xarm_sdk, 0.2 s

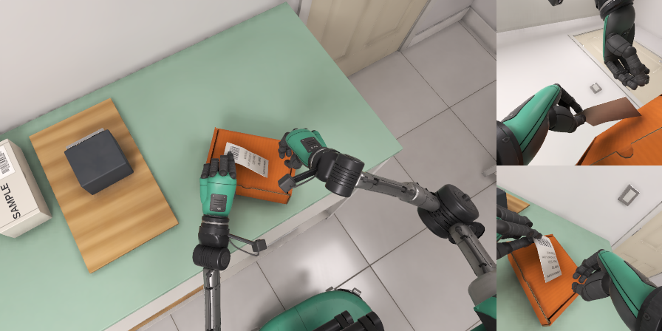R 570 -44 140, 12 13 -98, 98 -14 10, 5, tips 15 37 124, 21 57 126, 4 57 126, -13 57 122, -28 60 109. L 624 80 152, 81 -44 -38, -29 26 -92, 0, tips 15 -41 124, 17 -53 126, 6 -44 66, -10 -42 59, -22 -40 54. Base. Camera 327 197 962, 30 -17 -94, -44 -90 2
right.set_servo_cartesian([570.4, -44.1, 139.7, 174.3, -8.6, 82.6])
right.set_gripper_position(43)
right.move_thumb(14.9, 37.1, 124.3)
right.move_index(21.2, 56.9, 125.5)
right.move_middle(3.5, 57.0, 126.0)
right.move_ring(-12.9, 57.3, 121.5)
right.move_little(-27.6, 59.8, 109.4)
left.set_servo_cartesian([624.3, 79.6, 152.0, -112.4, 5.0, -120.6])
left.set_gripper_position(0)
left.move_thumb(14.7, -41.5, 124.1)
left.move_index(16.8, -52.8, 125.6)
left.move_middle(6.3, -43.7, 66.1)
left.move_ring(-10.2, -42.0, 58.6)
left.move_little(-21.8, -40.3, 53.6)
base.move(0.0, 0.0, 0.0)

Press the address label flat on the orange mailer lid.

right.set_servo_cartesian([571.4, -42.2, 147.3, 174.4, -8.6, 82.6])
right.set_gripper_position(46)
right.move_thumb(15.0, 37.1, 124.3)
right.move_index(20.9, 57.6, 125.4)
right.move_middle(3.5, 57.1, 125.1)
right.move_ring(-12.8, 57.1, 121.5)
right.move_little(-27.7, 59.8, 109.4)
left.set_servo_cartesian([628.3, 57.0, 149.2, -113.8, 3.8, -118.7])
left.move_thumb(15.6, -46.5, 123.1)
left.move_index(17.6, -47.4, 124.0)
left.move_middle(6.3, -43.7, 66.2)
left.move_ring(-10.3, -42.3, 58.0)
left.move_little(-21.1, -40.4, 53.3)
